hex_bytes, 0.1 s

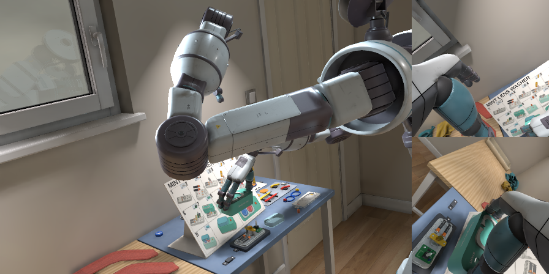R 37 581 1327, -21 96 18, -67 -1 -74, 119, tips 21 -15 151, 30 137 149, 6 134 154. L -33 181 1259, 0 100 0, 73 0 -68, 119, tips 22 14 152, 30 -130 154, 6 -130 154. Base. Camera 740, -3 24 97, 99 14 0

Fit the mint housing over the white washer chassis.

87380488B809818827095800800800800800800800800800800800800800800800000800800800800800800800800800800800800
